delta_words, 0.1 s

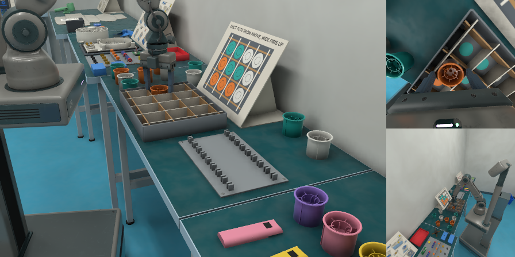R -117 416 1208, 0 100 0, 92 0 -40, 76. Base. Camera 1236, 0 43 90, 100 1 0

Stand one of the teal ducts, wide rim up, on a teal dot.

R left 1 up 18 away 1 tipaway 0 B500500500
